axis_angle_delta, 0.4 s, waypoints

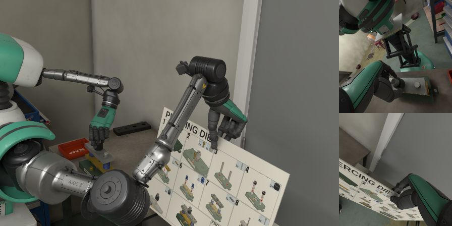R 444 -439 403, -18 -1 -98, 98 2 -18, 0, tips 16 39 124, 25 50 126, 7 51 124, -10 43 56, -22 42 51. L 418 164 135, 0 1 -100, 86 50 1, 21, tips 15 -22 124, 15 -72 126, 6 -44 64, -10 -42 57, -22 -42 51. Base. Camera -213 -1112 907, 55 73 -42, 81 -58 4

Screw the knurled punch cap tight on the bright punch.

right position: -0.1 0.1 0.2; thumb: 0.9 3.6 -2.0; index: -0.8 -2.1 -1.1; middle: -0.3 -1.4 -0.9; ring: 0.0 -0.1 0.0; little: 0.1 -0.1 0.1
left position: -0.2 0.0 -0.1; rotation: 0.00 -0.01 1.00 48.8; gripper: 2.4; thumb: 0.0 0.2 0.0; index: 0.0 -0.2 0.0; middle: 0.0 0.1 0.9; ring: 0.0 0.2 0.8; little: 0.0 0.1 0.5
base: 0.0 0.0 0.0
